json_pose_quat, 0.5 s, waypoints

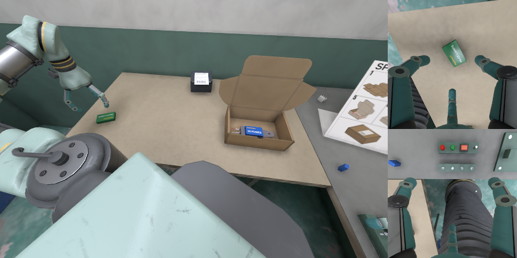R 361 -308 149, 0 0 -100, -100 0 0, 142, tips 0 -82 146, 71 41 147, -71 41 147. L 168 643 110, 0 0 -100, 58 82 0, 97, tips 0 57 147, 49 -28 147, -49 -28 146. Base. Head 38 52. Camera 82 47 482, 49 38 -79, 61 -79 0
{"right": {"position": [0.361, -0.308, 0.149], "rotation": [0.001, -0.708, 0.706, -0.001], "gripper": 0.142, "thumb": [0.000, -0.082, 0.146], "index": [0.071, 0.041, 0.147], "middle": [-0.071, 0.041, 0.147]}, "left": {"position": [0.168, 0.643, 0.110], "rotation": [0.002, -0.303, -0.953, 0.001], "gripper": 0.097, "thumb": [0.000, 0.057, 0.147], "index": [0.049, -0.028, 0.147], "middle": [-0.049, -0.028, 0.146]}, "base": [0.000, 0.000, 0.000], "head": [0.656, 0.906]}

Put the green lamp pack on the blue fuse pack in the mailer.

{"right": {"thumb": [0.000, -0.082, 0.147], "index": [0.070, 0.041, 0.147]}, "left": {"position": [0.164, 0.642, 0.037], "gripper": 0.098, "thumb": [0.000, 0.055, 0.147], "index": [0.049, -0.029, 0.147], "middle": [-0.048, -0.028, 0.146]}, "head": [0.654, 0.906]}
